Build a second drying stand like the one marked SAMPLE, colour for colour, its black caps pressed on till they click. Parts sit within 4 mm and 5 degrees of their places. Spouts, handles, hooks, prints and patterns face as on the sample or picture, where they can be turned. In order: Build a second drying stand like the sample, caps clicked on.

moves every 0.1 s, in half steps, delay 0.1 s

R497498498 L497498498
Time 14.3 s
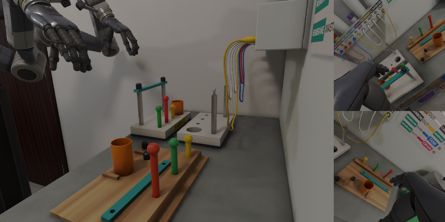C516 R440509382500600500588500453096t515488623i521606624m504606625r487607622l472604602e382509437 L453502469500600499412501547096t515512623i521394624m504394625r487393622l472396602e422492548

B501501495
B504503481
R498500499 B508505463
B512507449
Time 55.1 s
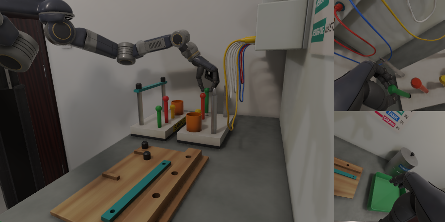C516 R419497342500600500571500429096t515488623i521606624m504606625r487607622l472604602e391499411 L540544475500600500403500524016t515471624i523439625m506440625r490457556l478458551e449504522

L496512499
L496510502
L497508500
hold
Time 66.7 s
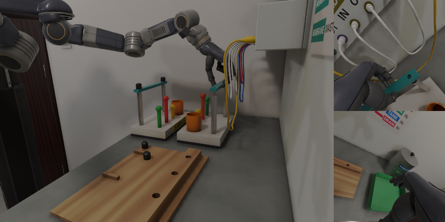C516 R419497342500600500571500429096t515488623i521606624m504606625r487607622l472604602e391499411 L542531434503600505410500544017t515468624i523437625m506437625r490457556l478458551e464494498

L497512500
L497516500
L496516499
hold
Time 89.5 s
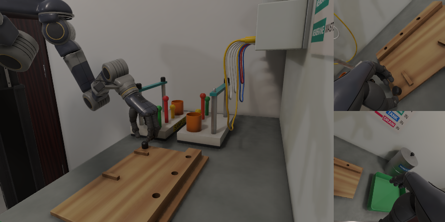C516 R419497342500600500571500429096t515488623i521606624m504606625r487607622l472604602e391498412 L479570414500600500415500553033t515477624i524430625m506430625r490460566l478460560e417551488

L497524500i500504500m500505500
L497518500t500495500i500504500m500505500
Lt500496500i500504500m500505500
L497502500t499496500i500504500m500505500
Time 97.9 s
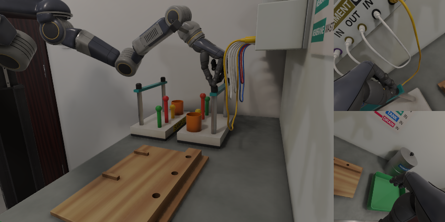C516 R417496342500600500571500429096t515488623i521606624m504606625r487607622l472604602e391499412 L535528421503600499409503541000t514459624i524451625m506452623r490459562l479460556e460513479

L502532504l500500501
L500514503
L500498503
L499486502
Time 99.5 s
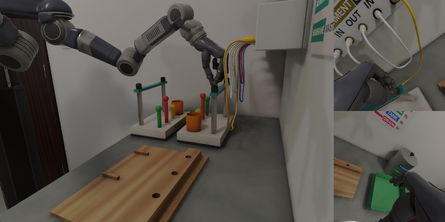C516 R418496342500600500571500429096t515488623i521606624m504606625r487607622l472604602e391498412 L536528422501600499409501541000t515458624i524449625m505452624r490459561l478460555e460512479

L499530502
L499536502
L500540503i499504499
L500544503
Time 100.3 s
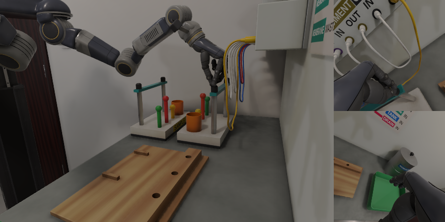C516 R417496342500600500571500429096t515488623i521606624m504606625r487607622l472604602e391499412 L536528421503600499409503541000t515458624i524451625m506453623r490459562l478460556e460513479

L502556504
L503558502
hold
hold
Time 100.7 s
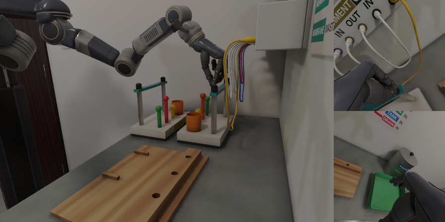C516 R417496342500600500571500429096t515488623i521606624m504606625r487607622l472604602e391499412 L536528421503600499409503541000t515458624i524451625m506453623r490459562l478460556e460513479

hold
L502538504
L500518503r500501501
L500490503t501500499i500497501m501494502l501500501
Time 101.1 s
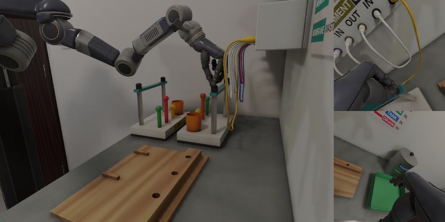C516 R418497342500600500571500429096t515488623i521606624m504606625r487607622l472604602e391499412 L536528421501600500409501541000t515458625i524451625m506453623r490459562l478460556e460512478

L494464505t500512500i501484501m501482502r500500502l500500502
L470442515t500521500i500476500m500477502r500500502
L442438528t500521500m500480500r500500502l500500502
L424450535t500513500i499487499m500488500r500500502
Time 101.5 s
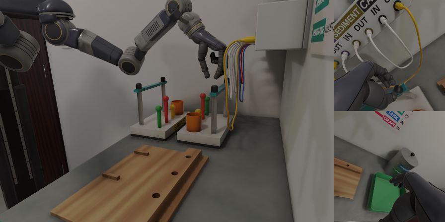C516 R419497342500600500571500429096t515488623i521606624m504606625r487607622l472604602e391498412 L531519424500600500409500541030t515475625i524431626m506431626r490459564l478460558e461511481

L424466535r500500502e490518532
L441480529l501501501e493512527
L459488520
L477492508
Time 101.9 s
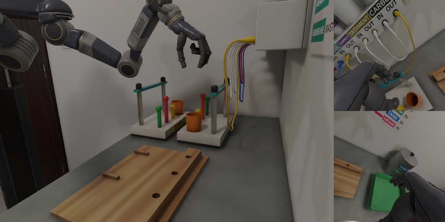C516 R419497342500600500571500429096t515488623i521606624m504606625r487607622l472604602e391498412 L518513431501600500409501541040t515481625i524426625m506426625r490460566l479461560e459515487

hold
hold
hold
hold
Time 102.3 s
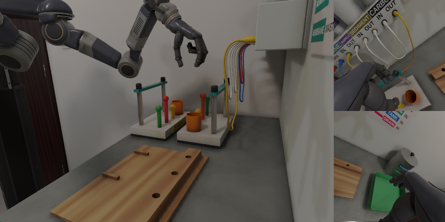C516 R419497342500600500571500429096t515488623i521606624m504606625r487607622l472604602e391498412 L517513431500600500409500541040t515481625i524426625m506426625r490460566l479461560e459514487

hold
hold
hold
hold
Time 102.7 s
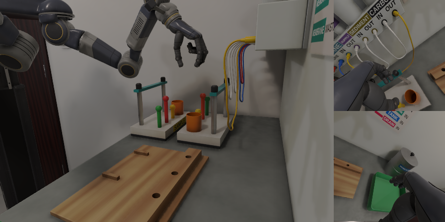C516 R419497342500600500571500429096t515488623i521606624m504606625r487607622l472604602e391498412 L517513431500600500409500541040t515481625i524426625m506426625r490460566l479461560e459514487

hold
hold
hold
hold
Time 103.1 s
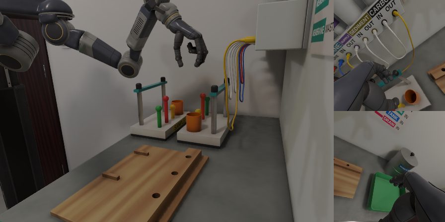C516 R419497342500600500571500429096t515488623i521606624m504606625r487607622l472604602e391499412 L517513431500600500409500541040t515481625i524426625m506426625r490460566l479461560e459514487

hold
hold
hold
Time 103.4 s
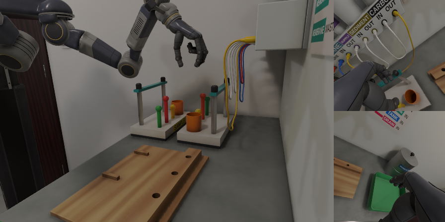C516 R419497342500600500571500429096t515488623i521606624m504606625r487607622l472604602e391499412 L517513431500600500409500541040t515481625i524426625m506426625r490460566l479461560e459514487

hold
hold
L496498502
done
